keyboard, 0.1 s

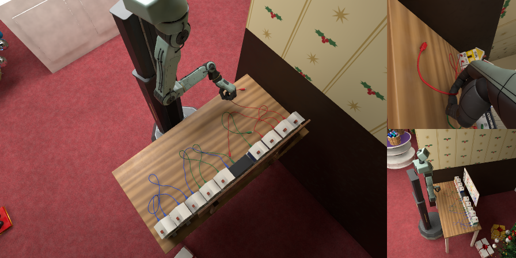R 172 1437 793, 2 87 -49, 96 -15 -22, 0, tips 21 49 128, 26 61 130, 8 54 76, -13 52 67. Base. Camera 1485, -4 92 38, 100 4 0

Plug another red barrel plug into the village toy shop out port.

> a2 f3
